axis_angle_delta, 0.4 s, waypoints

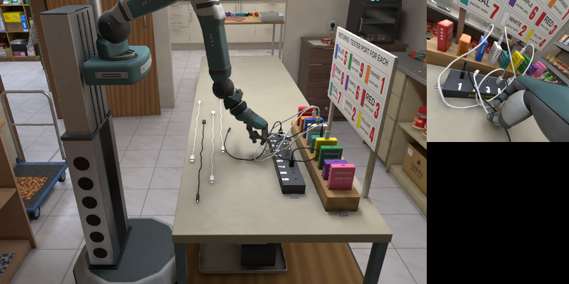R 570 -132 54, 12 18 -98, 84 -55 0, 6, tips 15 31 124, 15 62 125, 6 44 74. Base. Camera 438 -1291 639, -3 89 -45, 100 2 -1

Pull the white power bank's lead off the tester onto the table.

position: 0.2 0.4 -2.5; rotation: 0.00 0.18 0.98 0.5; gripper: 0.7; thumb: 0.0 0.0 0.0; index: 0.0 0.1 0.0; middle: 0.0 0.0 0.0
base: 0.0 0.0 0.0
